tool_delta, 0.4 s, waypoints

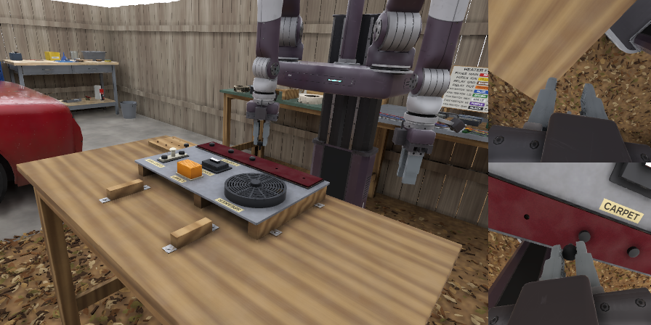R 66 281 963, -1 100 1, -98 -1 22, 19. L 412 280 711, 0 100 0, 20 0 98, 35. Base. Camera 413, 2 35 94, 100 -5 0

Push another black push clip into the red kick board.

R543439519501501500481 L500500500 B500500500
